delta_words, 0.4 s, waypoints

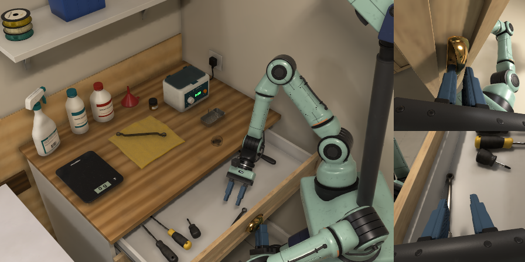R 128 1252 1019, -35 64 -68, -89 0 46, 36. L 231 1311 937, 0 -48 88, 43 -79 -44, 15. Camera 1329, 0 67 75, 100 0 0

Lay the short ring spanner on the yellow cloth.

R right 11 down 56 near 31 tipaway 0 L up 2 tipaway 0 close 15
